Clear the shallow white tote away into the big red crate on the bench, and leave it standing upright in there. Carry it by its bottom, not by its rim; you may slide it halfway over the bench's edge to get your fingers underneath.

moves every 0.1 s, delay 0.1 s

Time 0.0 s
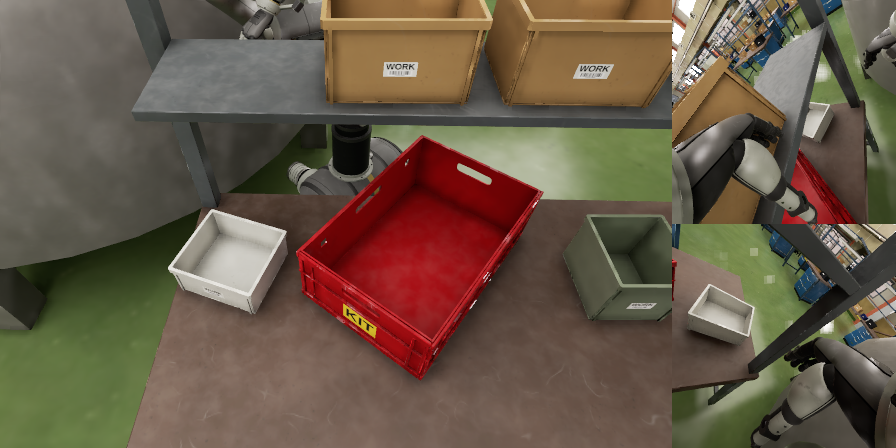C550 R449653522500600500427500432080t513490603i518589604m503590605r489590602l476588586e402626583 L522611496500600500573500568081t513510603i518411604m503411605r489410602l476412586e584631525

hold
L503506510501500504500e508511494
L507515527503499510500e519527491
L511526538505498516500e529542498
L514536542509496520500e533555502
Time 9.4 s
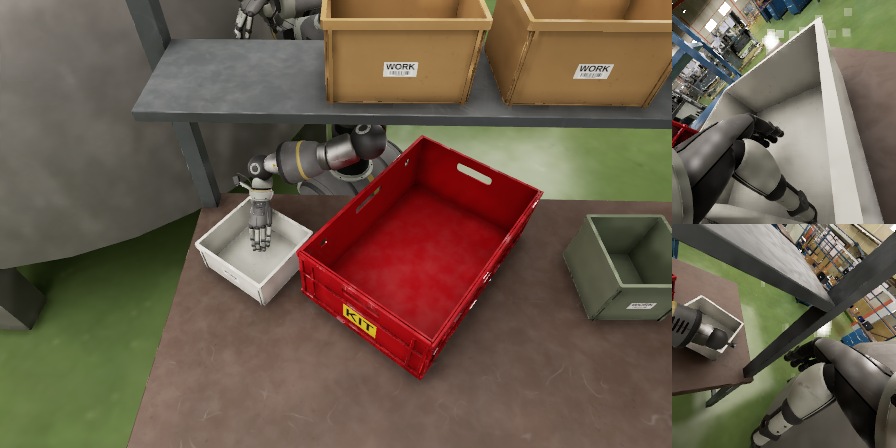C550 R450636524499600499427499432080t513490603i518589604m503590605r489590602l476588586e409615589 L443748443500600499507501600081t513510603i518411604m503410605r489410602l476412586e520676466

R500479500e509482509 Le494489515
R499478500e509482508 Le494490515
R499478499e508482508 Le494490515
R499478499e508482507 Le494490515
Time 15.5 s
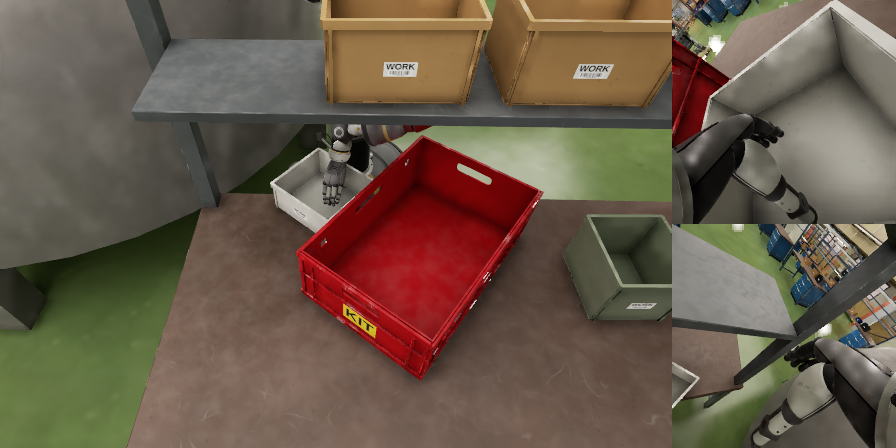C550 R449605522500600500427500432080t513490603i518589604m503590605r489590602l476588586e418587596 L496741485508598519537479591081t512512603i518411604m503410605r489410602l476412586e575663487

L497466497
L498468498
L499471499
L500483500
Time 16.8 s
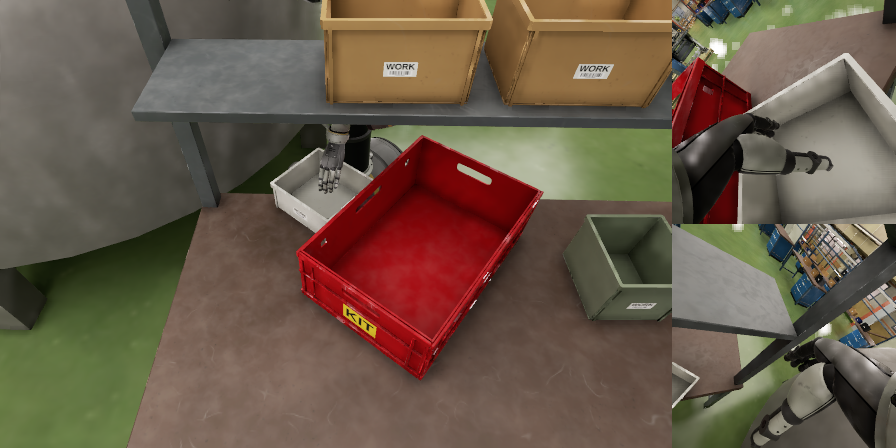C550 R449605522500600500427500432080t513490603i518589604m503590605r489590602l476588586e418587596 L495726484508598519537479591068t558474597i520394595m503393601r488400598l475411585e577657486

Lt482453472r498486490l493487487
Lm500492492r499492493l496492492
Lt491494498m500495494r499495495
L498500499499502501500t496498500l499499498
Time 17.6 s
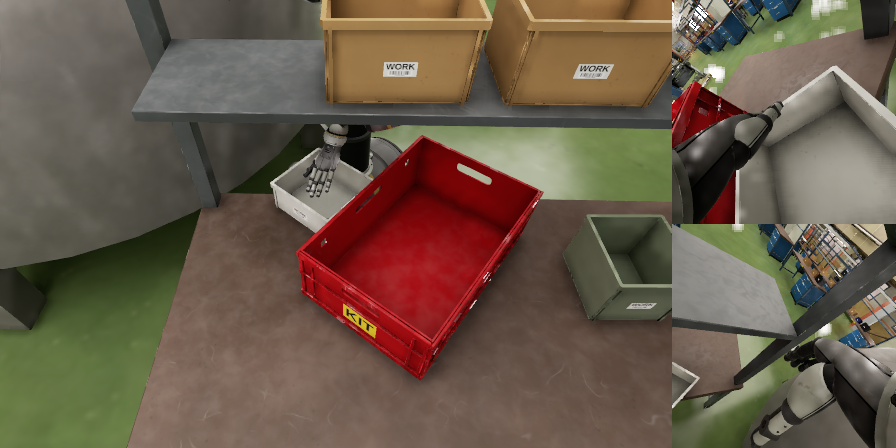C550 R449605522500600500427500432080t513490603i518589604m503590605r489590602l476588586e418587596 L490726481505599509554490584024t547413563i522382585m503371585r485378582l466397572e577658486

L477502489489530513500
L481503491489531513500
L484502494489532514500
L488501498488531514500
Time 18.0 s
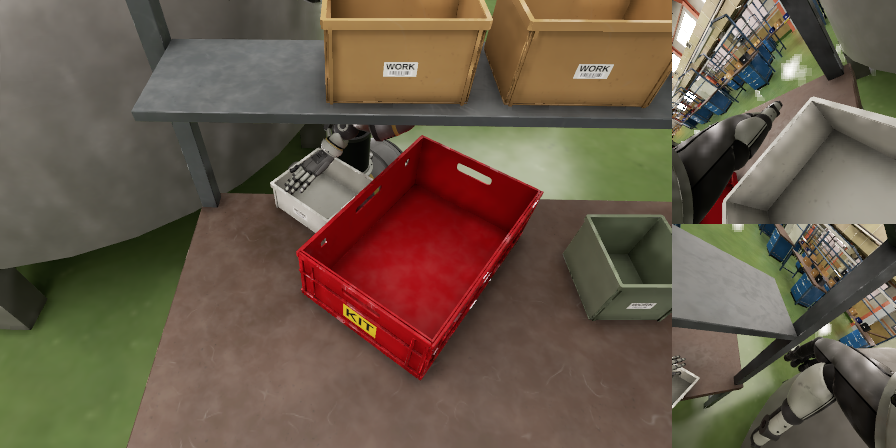C550 R449605522500600500427500432080t513490603i518589604m503590605r489590602l476588586e418588596 L480727476486599494585515550023t546413563i522382585m503371585r485378582l466397571e578657486

L495500504485530512500
L503499510483528511500
L512498517481523507500
L518497522480517504500
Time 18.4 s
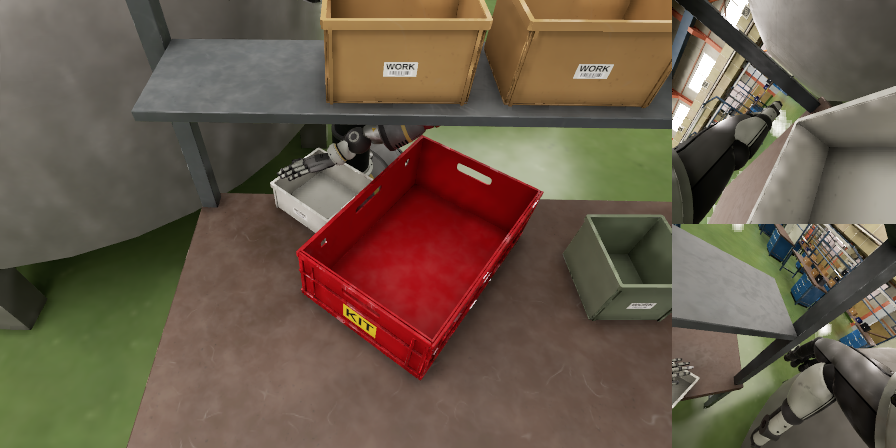C550 R449605522500600500427500432080t513490603i518589604m503590605r489590602l476588586e418588596 L479727480464591480593537500023t546413563i522382585m503371585r485378582l466397571e585658490

L523496525477513502500
L533496533471509499500e525487514
L540496539466506497500
L541497540465505497500
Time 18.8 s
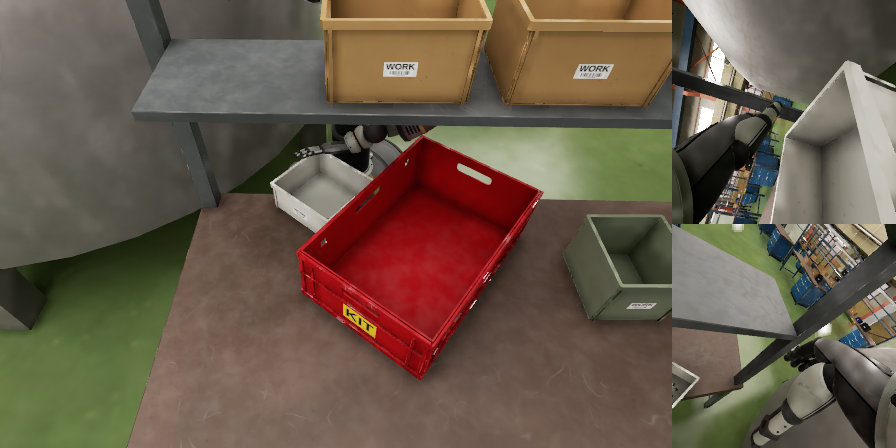C550 R449605522500600500427500432080t513490603i518589604m503590605r489590602l476588586e418587596 L492725492460577451591530472023t546413563i522382585m503371585r485378582l466397571e595653496

L539501536464503495500
L537505531464502494500
L534508527464501494500
L531512523464500494500
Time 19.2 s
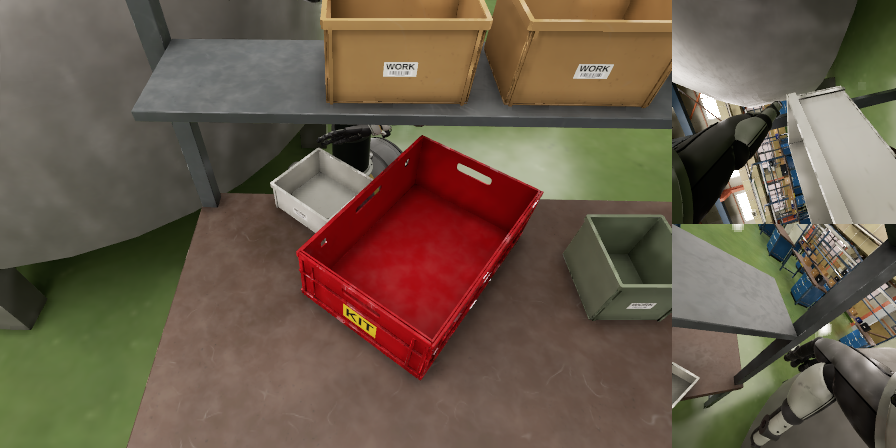C550 R449605522500600500427500432080t513490603i518589604m503590605r489590602l476588586e418587596 L507725504462550422591507460023t546413563i522382585m503371585r485378582l466397571e598653499

L529515519465498494500
L526519515465497494500
L522522511464496493500
L519524508465494492500
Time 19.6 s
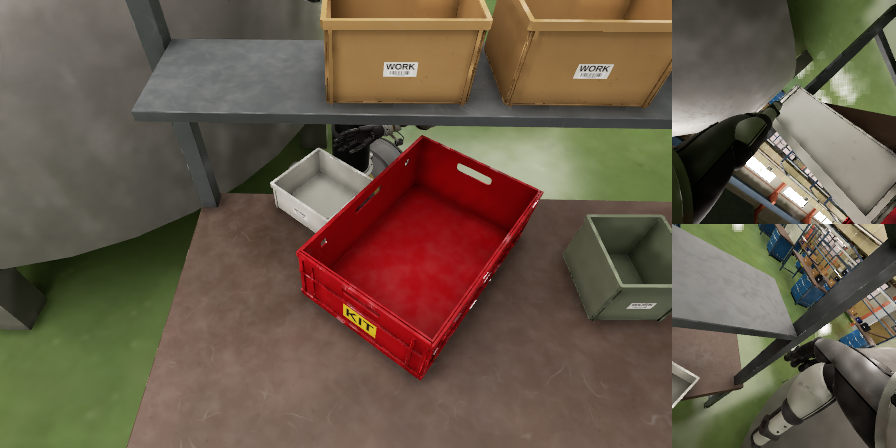C550 R449605522500600500427500432080t513490603i518589604m503590605r489590602l476588586e418587596 L519730511467506406592479466023t546413563i522382585m503371585r485378582l466397571e601667507

L516524505466492492500
L514525504466491491500
L511524503466491490500
L508522503468490489500
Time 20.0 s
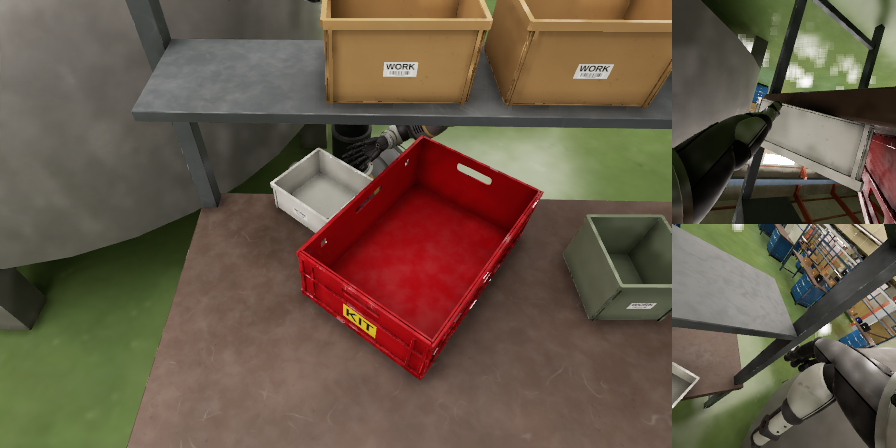C550 R449605522500600500427500432080t513490603i518589604m503590605r489590602l476588586e418587596 L526739514475461411590456494023t546413563i522382585m503371585r485378582l466397571e599684520

L505521504469489488500
L502520504469488486500
L500518505470488485500
L498516505472487485500
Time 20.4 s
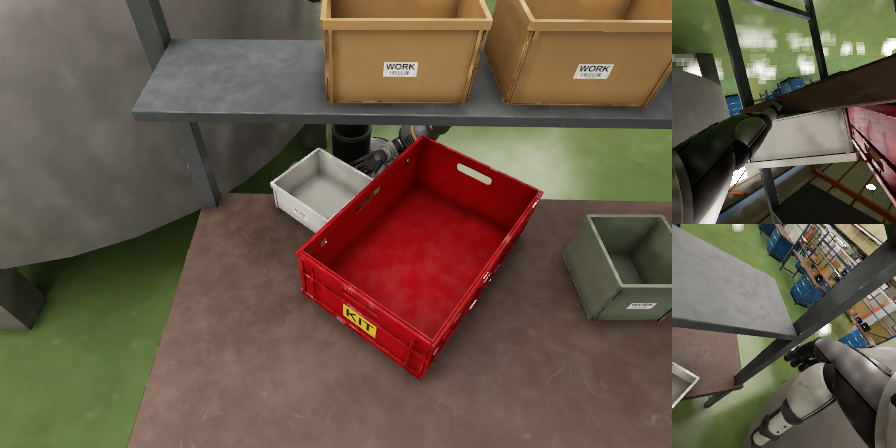C550 R449605522500600500427500432080t513490603i518589604m503590605r489590602l476588586e418587596 L528747516477428434578446532023t546413563i522382585m503371585r485378582l466397571e592698533

L495513505475488486500
L493511506478489487500
L494508505483491490500
L496504503491495495500
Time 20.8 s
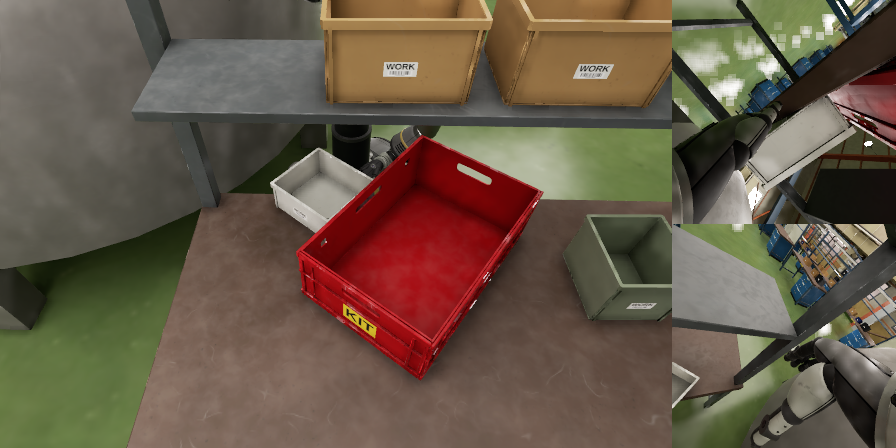C550 R449605522500600500427500432080t513490603i518589604m503590605r489590602l476588586e418587596 L525752520470413461557450565023t546413563i522382585m503371585r485378582l466397571e580708543

L499501501497498498500
L500500500
hold
L498499497
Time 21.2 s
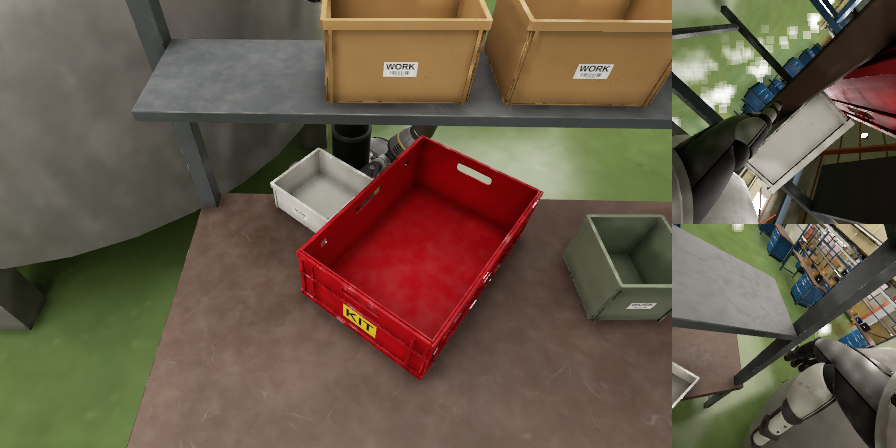C550 R449605522500600500427500432080t513490603i518589604m503590605r489590602l476588586e418587596 L525753520469413463555451568023t546413563i522382585m503371585r485378582l466397571e579709544

L491493490499500501500
L483489482e497498483
L478488475499500501500e495497480
L478488474
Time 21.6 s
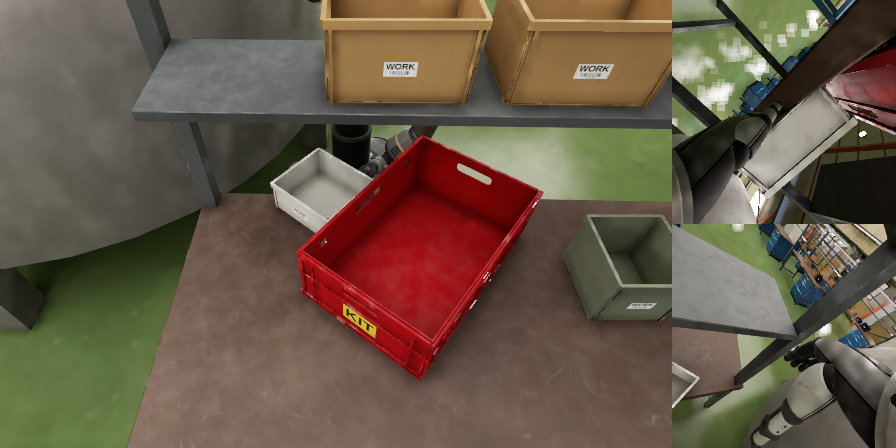C550 R449605522500600500427500432080t513490603i518589604m503590605r489590602l476588586e418587596 L520749515470412463556452568023t546413563i522382585m503371585r485378582l466397571e579708540

L485486482
L494485492
L502489501
L506493508i500498497
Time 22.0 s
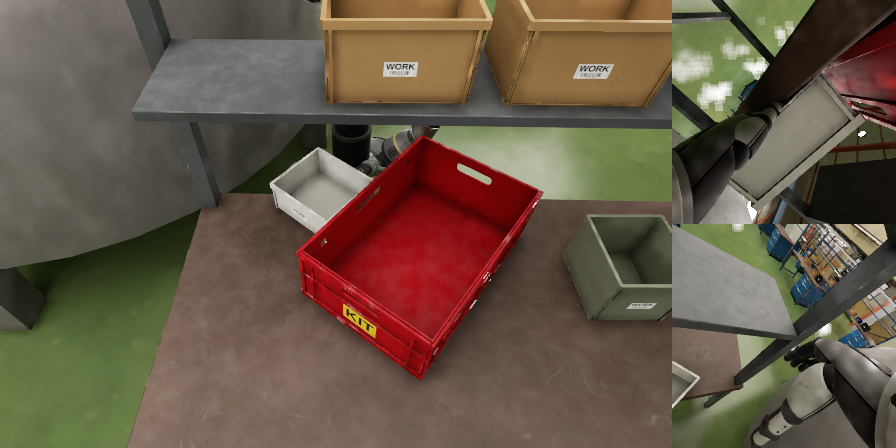C550 R449605522500600500427500432080t513490603i518589604m503590605r489590602l476588586e418587596 L515744509470412464556453568024t546413563i522381584m503371585r485378582l466397571e579706534

L512497515
L516499520
L518499521i501499497
L516500519i501499497
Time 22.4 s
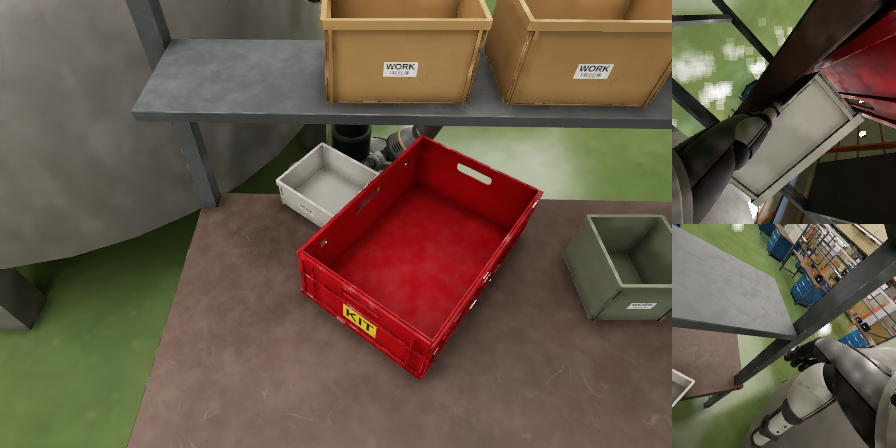C550 R449605522500600500427500432080t513490603i518589604m503590605r489590602l476588586e418587596 L520743515470412464556453568024t546413563i522380583m503371585r485378582l466397571e583705536

L512504514i501499497
L506508508i501499497
L499511500i500499497
L492511491i500499496
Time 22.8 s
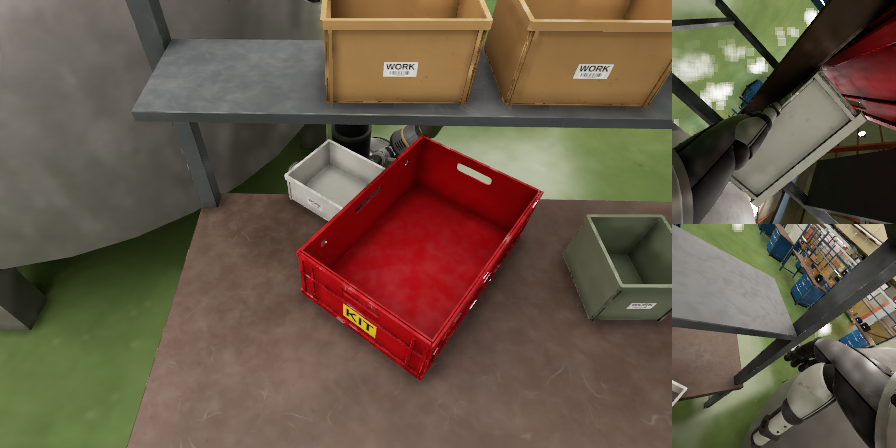C550 R449605522500600500427500432080t513490603i518589604m503590605r489590602l476588586e418587596 L524745520470412464556453568025t546413563i523380582m503371585r485378582l466397571e584705539

L484506480i500500499
L479501474i500499499
L480498475i500500501
L485496482
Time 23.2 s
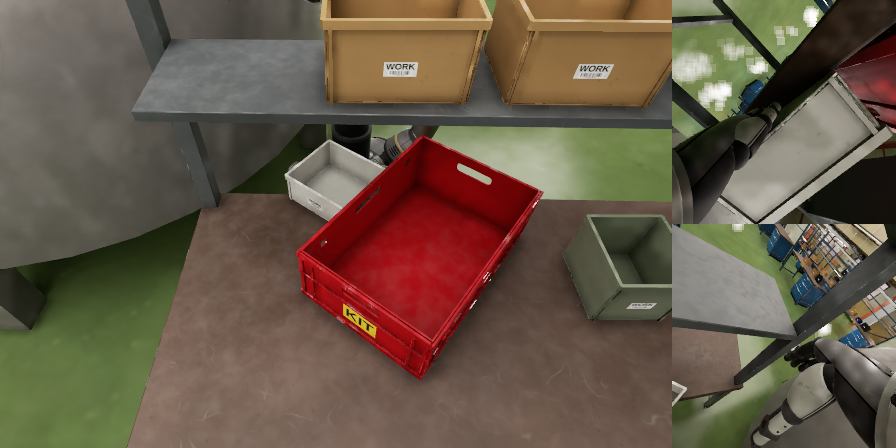C550 R449605522500600500427500432080t513490603i518589604m503590605r489590602l476588586e418587596 L517747512470412464556453568025t546413563i523379580m503371585r485378582l466397571e579707537

L492491491i500501501
L499488499
L507491508
L513495515
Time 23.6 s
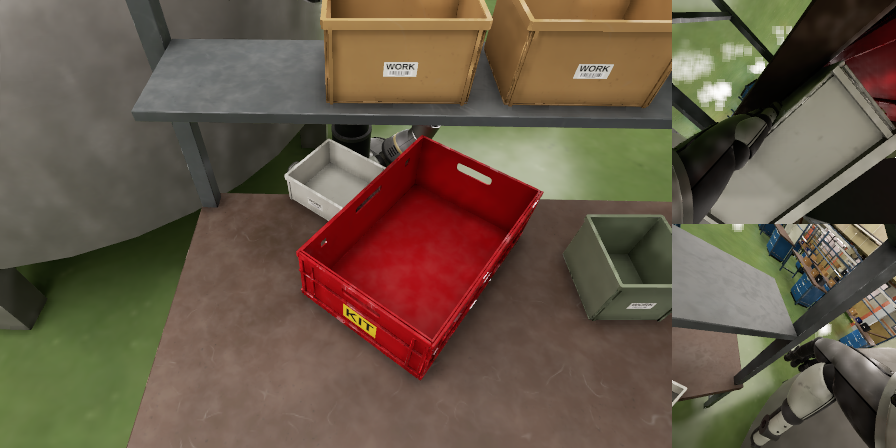C550 R449605522500600500427500432080t513490603i518589604m503590605r489590602l476588586e418587596 L515743510470412464556453568025t546412562i523379581m503371585r485378581l466397571e581706534

L519498523m501501502
L521500525500500500500r500501501
L515503519501500500500
L507507510501500499500
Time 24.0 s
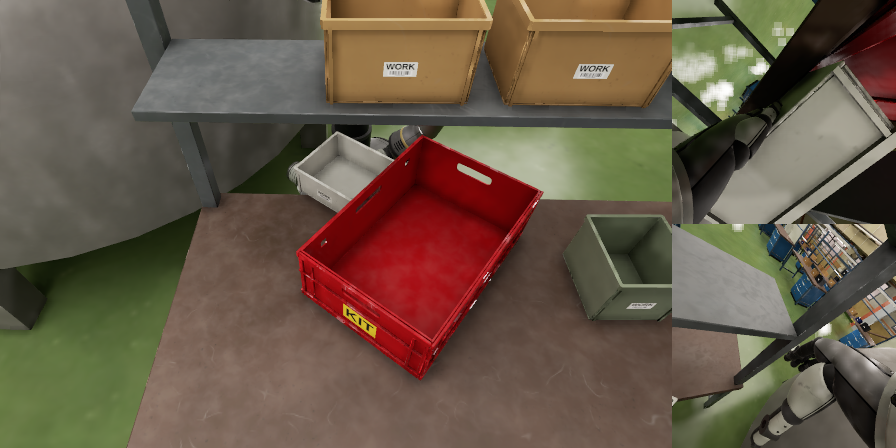C550 R449605522500600500427500432080t513490603i518589604m503590605r489590602l476588586e418587596 L523743518469412463556452568025t546412562i523379581m504371585r485378581l466397571e585704537

L501511502502500498500
L496512495503500498500
L487508484m500500499
L481504476t501500500
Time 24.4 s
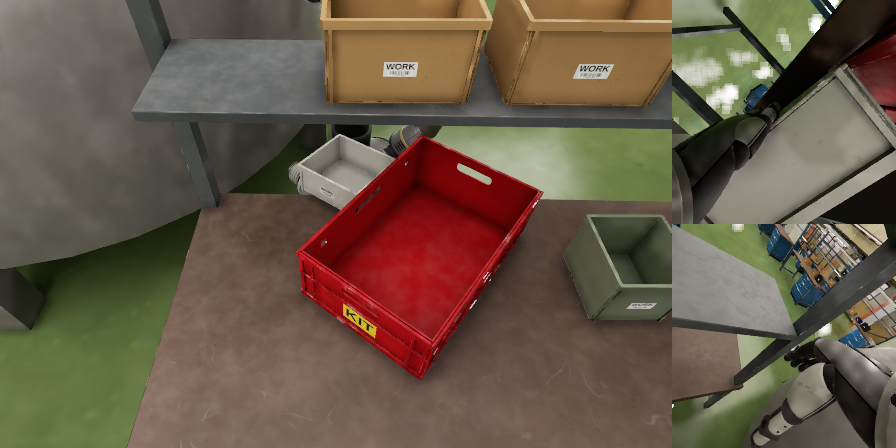C550 R449605522500600500427500432080t513490603i518589604m503590605r489590602l476588586e418587596 L522748518467414460555448566025t546412562i523379581m504372586r485378582l466397571e584705539

L479501475
L483499480
L491494489498500501500
L498489496497500502500t501501501
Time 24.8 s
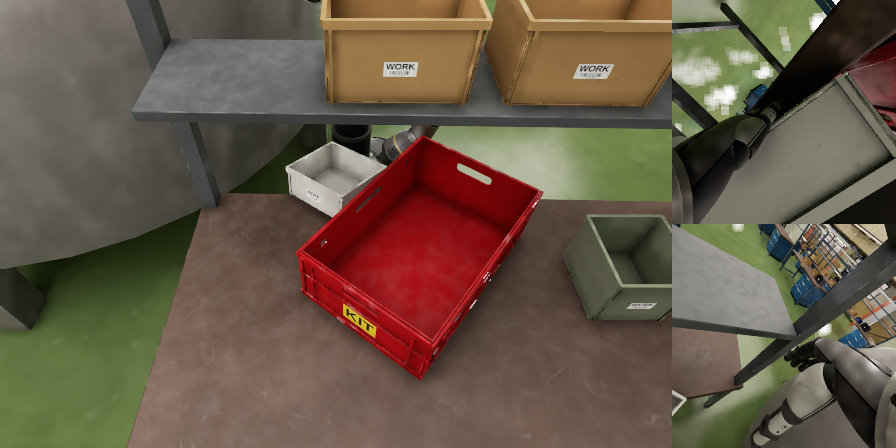C550 R449605522500600500427500432080t513490603i518589604m503590605r489590602l476588586e418587596 L514747508468414461555450567025t547413562i523379581m504371585r485378582l466397571e579707536

L500483500497500503500t500501501
L502479502497500503500
L503478503497500502500t499500500m500499500e510491490
L502481503497500501500
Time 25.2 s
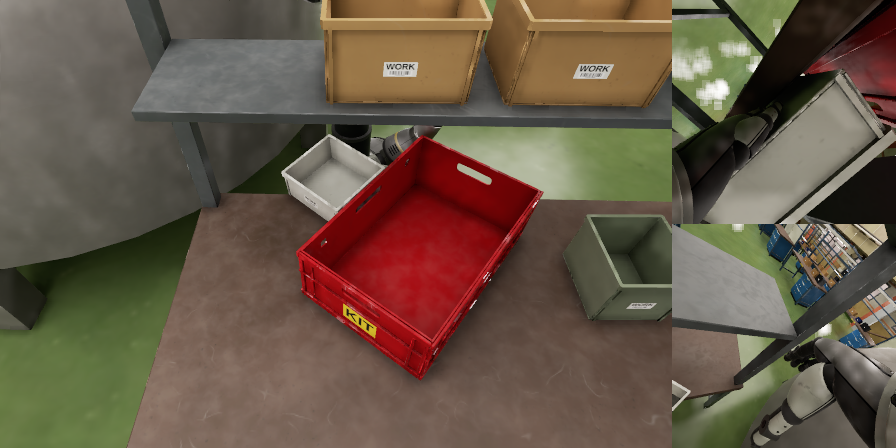C550 R449605522500600500427500432080t513490603i518589604m503590605r489590602l476588586e418587596 L515740509471411464557454569026t547413563i523379581m504370584r485378581l466397571e581705534

L501489501
L500496501m499503503
hold
hold
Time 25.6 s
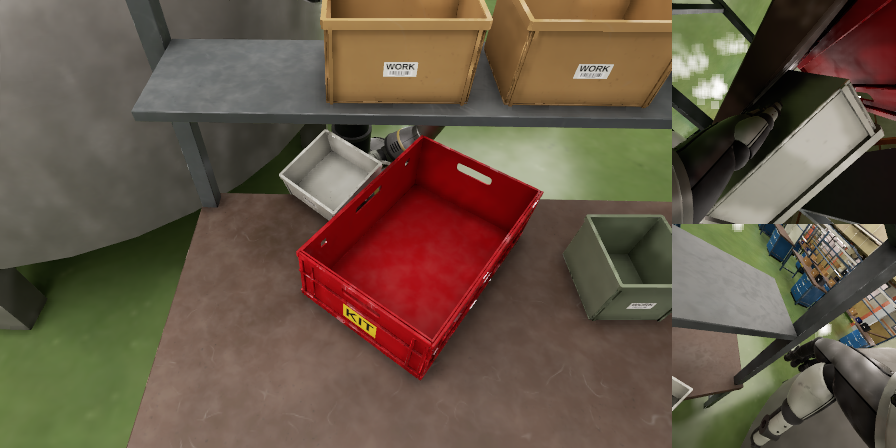C550 R449605522500600500427500432080t513490603i518589604m503590605r489590602l476588586e418587596 L515736509471411466557455569026t547413563i523379581m504369584r485378581l466397571e584703531

hold
L499506500501500500500m500503503
L499512499m500503504
L498516498501500499500
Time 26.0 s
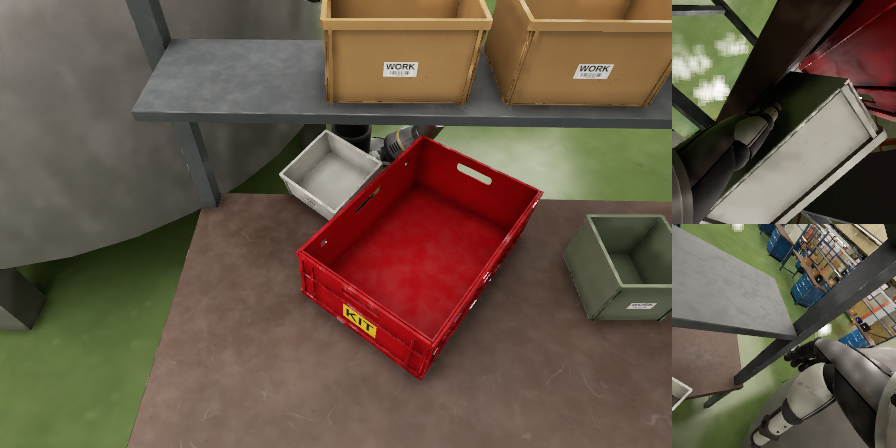C550 R449605522500600500427500432080t513490603i518589604m503590605r489590602l476588586e418587596 L515738509471411465556454569026t547413563i523379581m503370584r485378582l466397571e583703532

L497518498501500499500
L496518499m500503503
L492515499
L485510499
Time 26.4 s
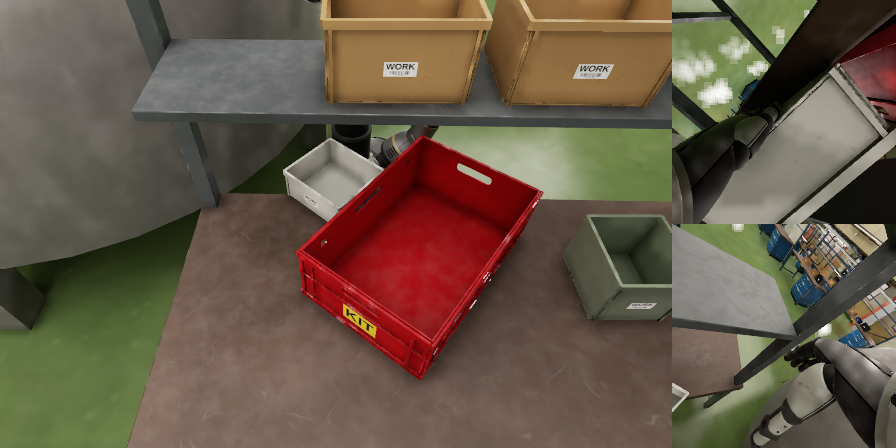C550 R449605522500600500427500432080t513490603i518589604m503590605r489590602l476588586e418587596 L513746509470412464556453568024t547413563i523379581m504373588r485378582l466397571e576708535

L480505500501500500500m500499498
L478501501t501500500m500498498
L480499501
L485498501
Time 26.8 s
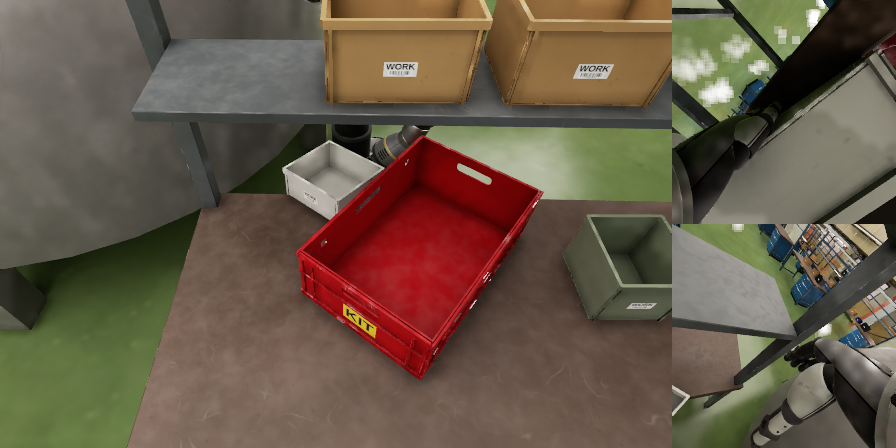C550 R449605522500600500427500432080t513490603i518589604m503590605r489590602l476588586e418587596 L505748509470412463556453568025t547413563i523379581m504372586r485378582l466397571e572710536

L490498500t499499500
hold
Lt499500500
Lt498499500
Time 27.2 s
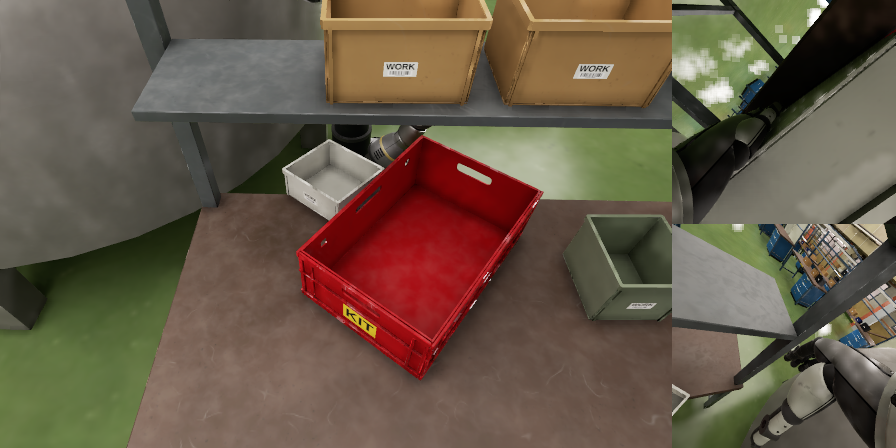C550 R449605522500600500427500432080t513490603i518589604m503590605r489590602l476588586e418587596 L502747509470412463556453568025t548413562i523379581m504371586r485378582l466397571e569711536

Lt497499500
L500499500t495498500
L500493500t499499500
L500488501t502501500
L501489506t501501500
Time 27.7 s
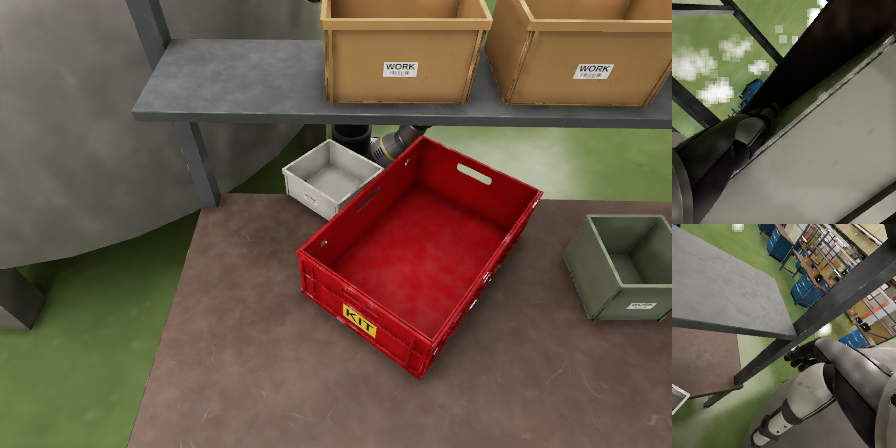C550 R449605522500600500427500432080t513490603i518589604m503590605r489590602l476588586e418587596 L502745509470412463556453568024t545412563i523379581m504371586r485378582l466397571e572710535

L501493512t498500500
L501496516t496499500
L501499518t499500500
L501501517t503501500
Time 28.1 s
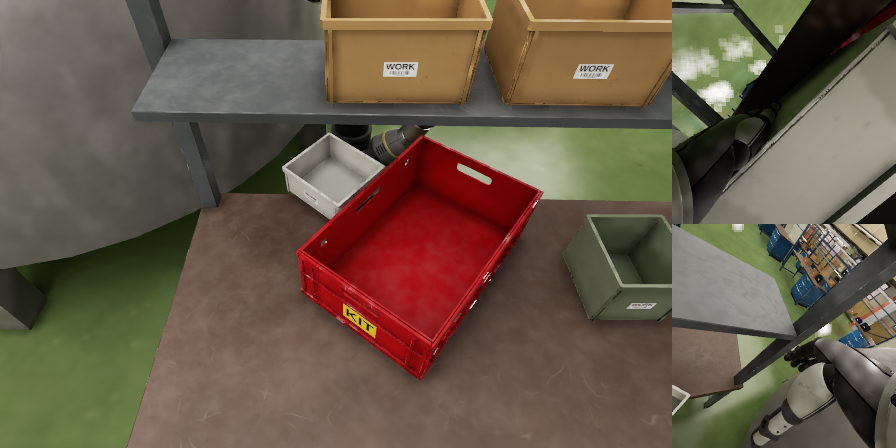C550 R449605522500600500427500432080t513490603i518589604m503590605r489590602l476588586e418587596 L502743513470412463556452568024t544412562i523379581m504371585r485378582l466397571e573709536

L501502513t503501500
L501507506500500499500
L500513502501500499500t502501500i499501501
L499517499501500499500t501500500
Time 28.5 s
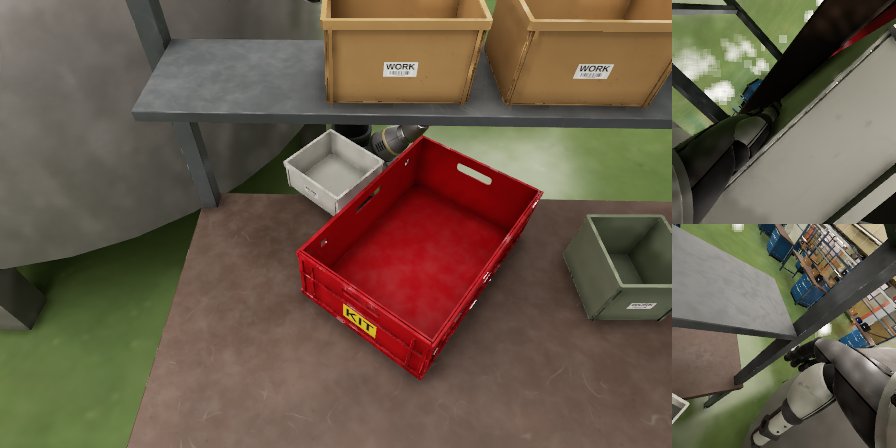C550 R449605522500600500427500432080t513490603i518589604m503590605r489590602l476588586e418587596 L503744519470412463556452568025t546413562i523379581m504371585r485378582l466397571e573711540

L499517496501500499500
L500511490501500499500t501500500
L501505484i501500499
L502501480t501501500
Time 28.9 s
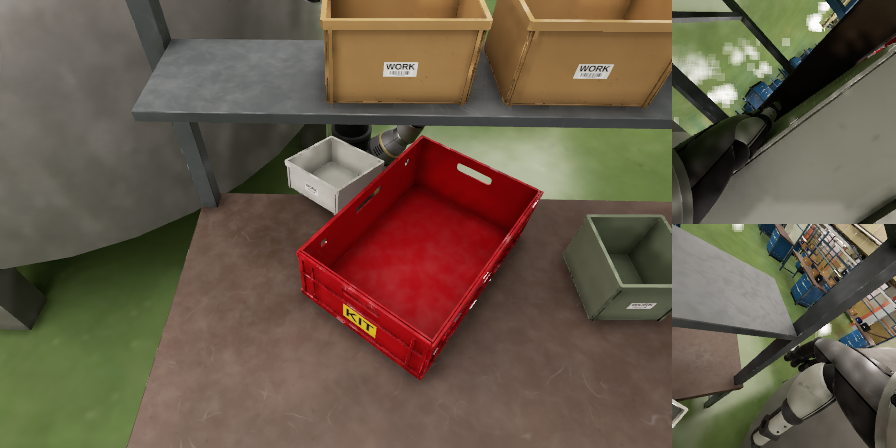C550 R449605522500600500427500432080t513490603i518589604m503590605r489590602l476588586e418587596 L502751517468413462555450567025t547413562i522380582m504371586r485378582l466397571e569712541

L501498480t502501500
L501491487500500500500t501500500i500499500
L501484495499500501500i500500501
L501478500498500502500t498499500i500500501
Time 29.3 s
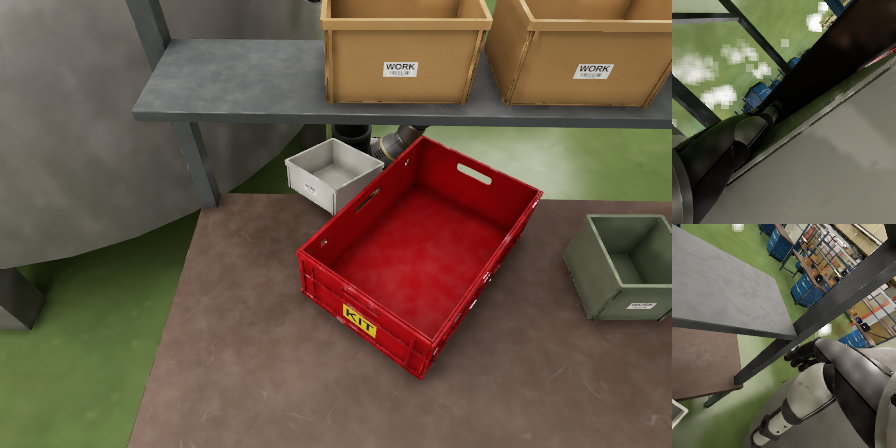C550 R449605522500600500427500432080t513490603i518589604m503590605r489590602l476588586e418587596 L503749509469413462555451567026t549414562i523379581m504371586r485378582l466397571e571710537

L501475502497500503500t499500500
L501475503497500502500t499500500
L500477504497500502500t499500500i500499499
L500485503t499500500
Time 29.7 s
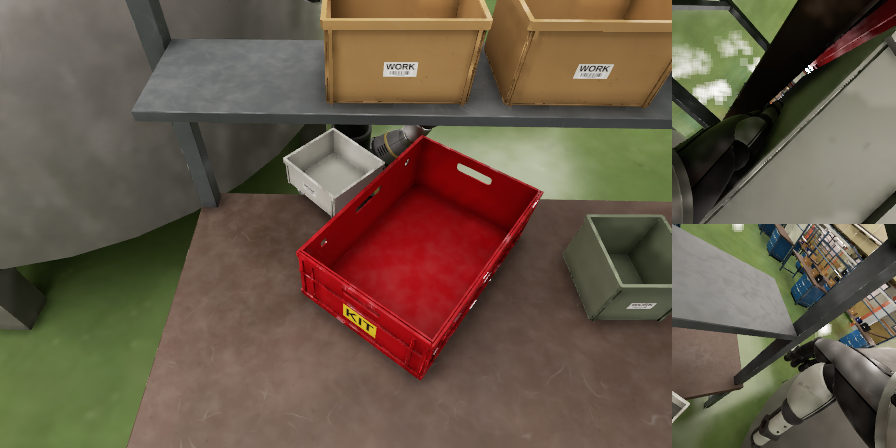C550 R449605522500600500427500432080t513490603i518589604m503590605r489590602l476588586e418587596 L503740510471411465556454569026t548413562i523379581m504371585r485378582l466397571e575708534

hold
Lt499500500i500501501
hold
Lt498499501
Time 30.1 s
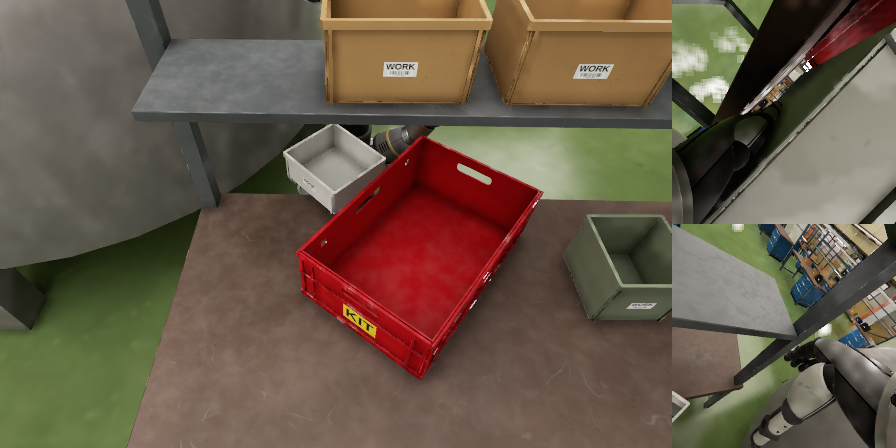C550 R449605522500600500427500432080t513490603i518589604m503590605r489590602l476588586e418587596 L503736511472410466557456569026t546413562i523378580m504370585r485378582l466397571e577707533

Lt499500501
L500496500500500500500t500500501m500502502
L501485501501500499500
L503472502502500498500t501500500i500501501
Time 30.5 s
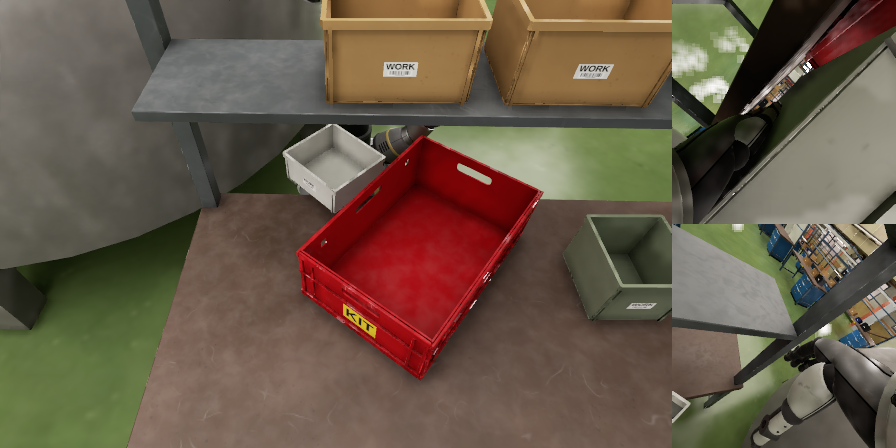C550 R449605522500600500427500432080t513490603i518589604m503590605r489590602l476588586e418587596 L503735511472410466557456569025t546412563i523379580m504371585r485378581l466397571e577707533

L506461502502500498500e524480484
L507454502502500498500t501500500
L509449503502500498500
L510447503502501498500m500502502
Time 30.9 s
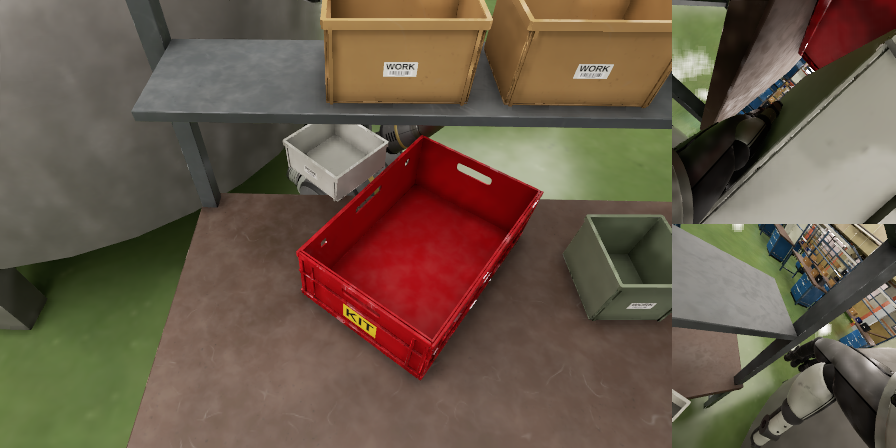C550 R449605522500600500427500432080t513490603i518589604m503590605r489590602l476588586e418587596 L505720511469413462555451568025t547413563i523379581m504371585r485378581l466397571e587699528

L512446502502501499500t498499500r501501501
L516447501501500499500m500502503
L522450500t499500500
L526455496499499501500e515459476
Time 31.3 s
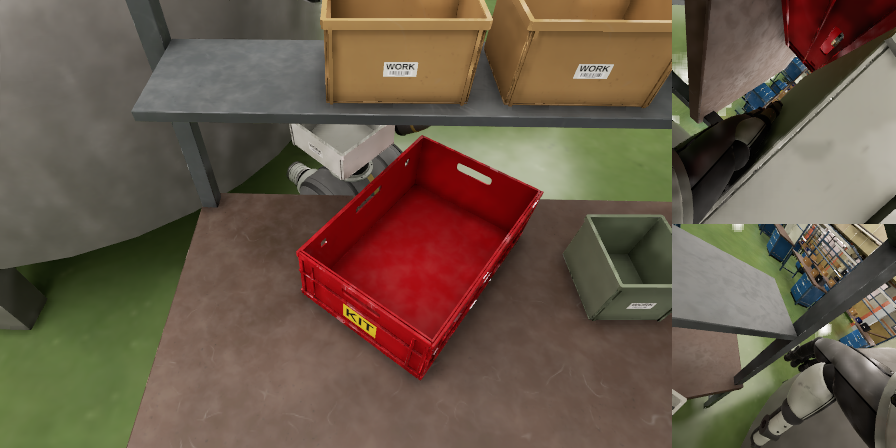C550 R449605522500600500427500432080t513490603i518589604m503590605r489590602l476588586e418587596 L512695512466415459554447565025t546412562i523379581m504371586r486379582l466397571e600680518

L527464485497499503500t501501500m501501502
L523472472497499503500m501501501r499500500
L509475460498498502500t501500500
L494476454499497502500t502501500m500501501
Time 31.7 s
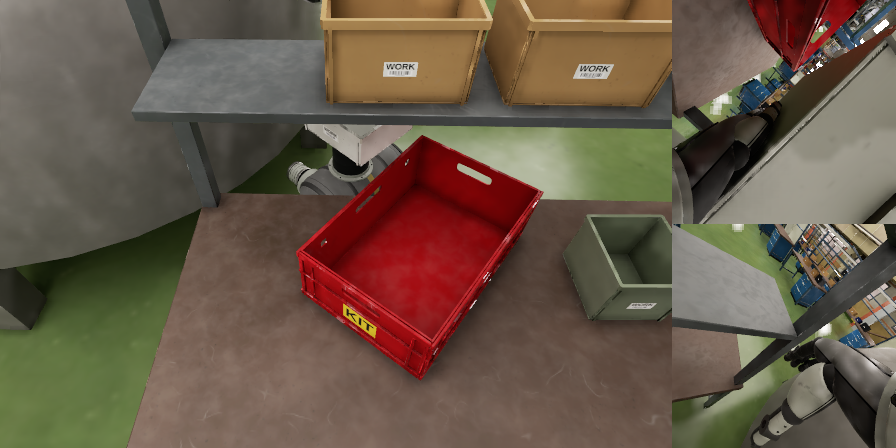C550 R449605522500600500427500432080t513490603i518589604m503590605r489590602l476588586e418587596 L522682506468414461554450567025t546413562i523379581m504371586r486379582l466397571e603666509

L485477453500497501500
L482479453501497500500t500500501
L480480453501497499500t502501500m499499499
L479480453501498499500m499499498
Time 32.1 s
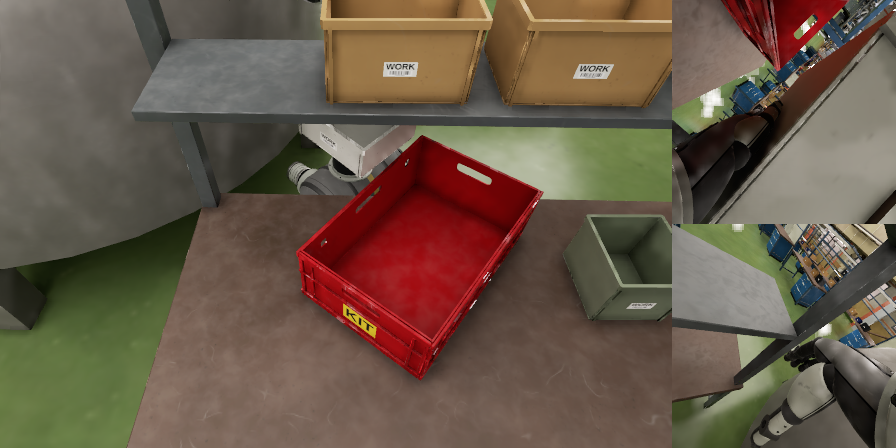C550 R449605522500600500427500432080t513490603i518589604m503590605r489590602l476588586e418587596 L517672486470413460552450570025t547413562i523380581m504373588r485379582l466397571e600654500

L478480454501498499500t499500500
L478481454502497499500t499500500m499500499
L480483453502497499500t496498500m499500498
L482484452502498499500m500499498
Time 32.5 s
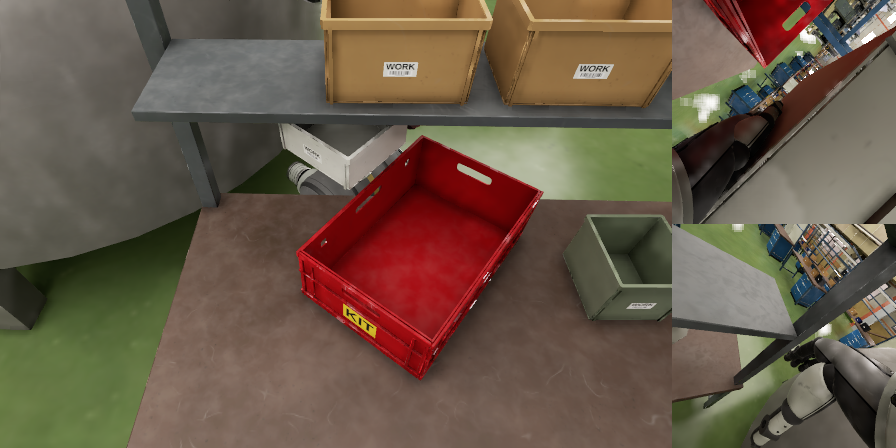C550 R449605522500600500427500432080t513490603i518589604m503590605r489590602l476588586e418587596 L508664466471414457548448571025t547413562i523380581m504372587r485379582l466397571e597651497

L485486450501498499500m500499497
L490490449501498499500t500500501m500499497
L498495448502498498500t501501501m500499496
L507501448502498498500m500498495
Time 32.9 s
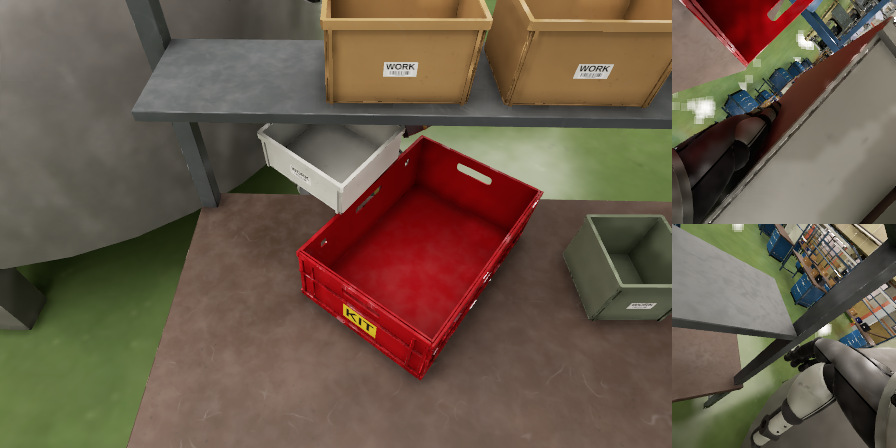C550 R449605522500600500427500432080t513490603i518589604m503590605r489590602l476588586e418587596 L501658441471416454545446571024t546412562i523379581m503371586r485379582l466397571e593655495

L518508452t501501500m501498495
L528515459501499499500m501499498
L536521468m501500501
L540524474t500499500m500500501r501501501
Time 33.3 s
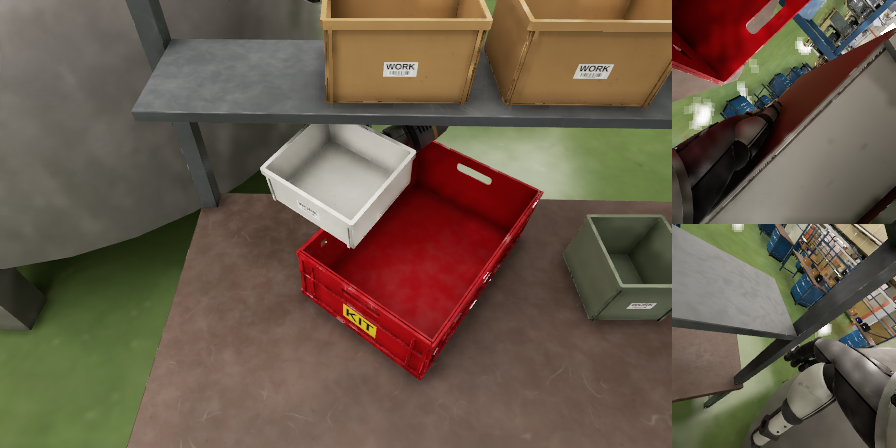C550 R449605522500600500427500432080t513490603i518589604m503590605r489590602l476588586e418587596 L508662423470417452543444571026t546413563i523379580m504369581r485378581l466397571e593655495

L542526478t501500500i499501502m500501502
L541527479m500502503
L538526479500500499500r500501502
L533526480m500501502
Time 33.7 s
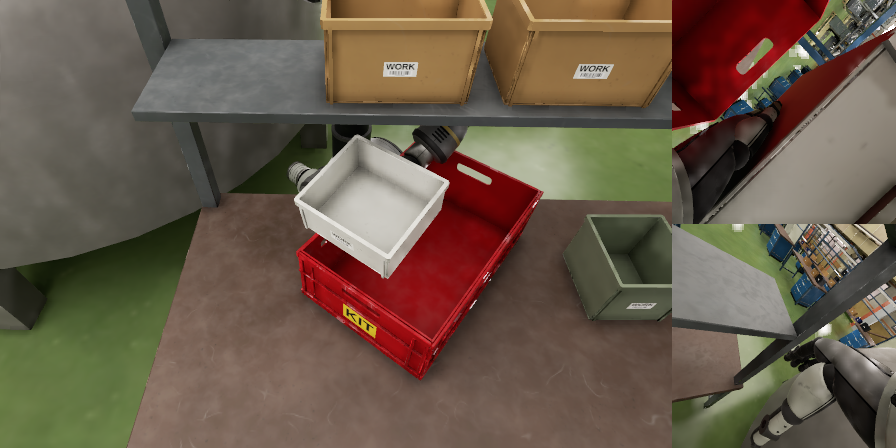C550 R449605522500600500427500432080t513490603i518589604m503590605r489590602l476588586e418587596 L528675412470418452543443571026t547413562i522378580m504370584r485378581l466397571e595654496

L524526481501500499500
L515523484502500499500m500501502r500500501
L507512491r500501501
L502503497
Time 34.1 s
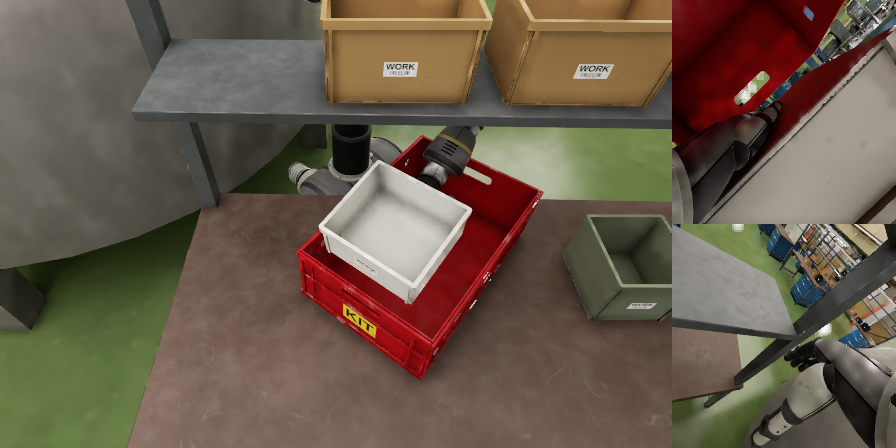C550 R449605522500600500427500432080t513490603i518589604m503590605r489590602l476588586e418587596 L537685404468419451542441569026t547413562i522379581m504370585r485378582l466397571e593661497

Li500502501
hold
Li500501499
Li500501500m500500499
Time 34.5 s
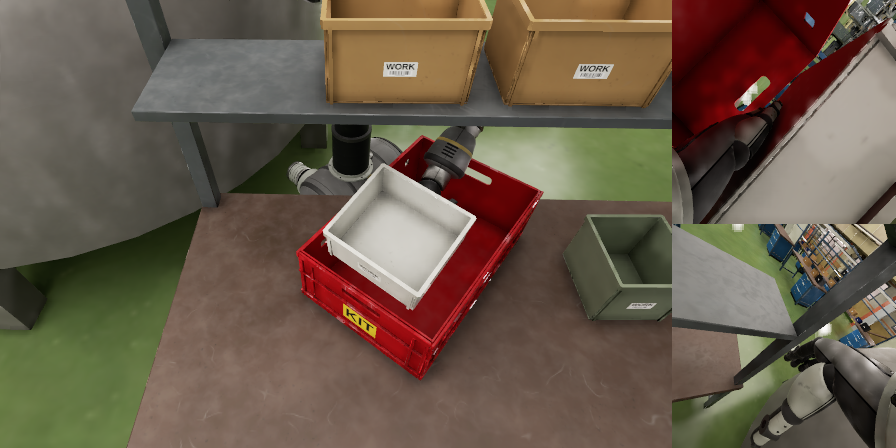C550 R449605522500600500427500432080t513490603i518589604m503590605r489590602l476588586e418587596 L538685404468419450542441569025t547413562i522380581m504371586r485380584l466397571e593661497

Li500502501r500499498
L498501499501500499500r500499498
L496505496502500498500i500501501r500499497
L495509494503500497500t500501501i500501502r500498496
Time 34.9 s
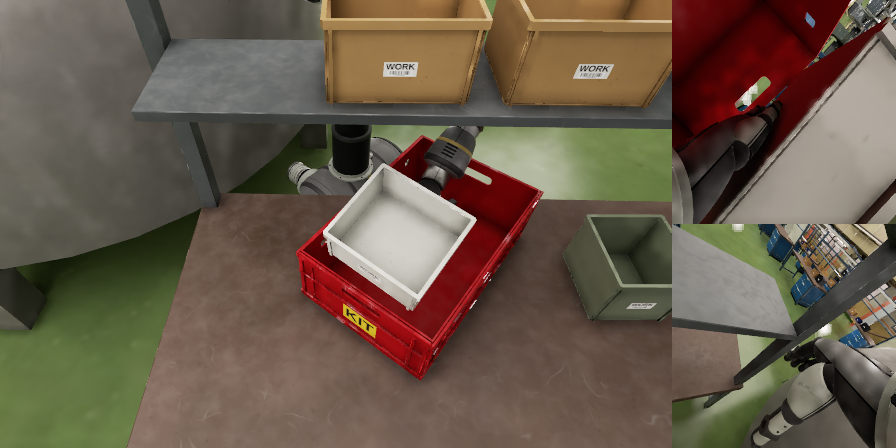C550 R449605522500600500427500432080t513490603i518589604m503590605r489590602l476588586e418587596 L537686404467420450541440569024t547413562i522380581m504371585r485380584l466397571e593661497

L494511493503500497500i500500501r500498496
L494513493505500496500i500501502r500498496
L495517494507500494500t501501500i500502503r499498495
L498518498508500493500t502501500i500502502r499497494
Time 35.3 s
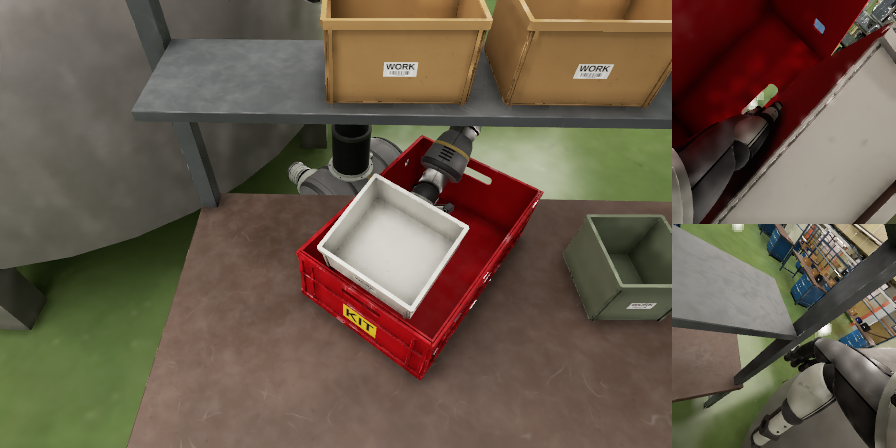C550 R449605522500600500427500432080t513490603i518589604m503590605r489590602l476588586e418587596 L534692400463426444537433564025t547413563i522380581m504371585r485379583l466397571e590664496

L501517502508500494500i500502503r499497494
L504515505508500494500t502501500m500500501r500499500
L506516507508500493500t496498500i500502502r500500502
L504516505507500493500t494498500i501500500r501502503
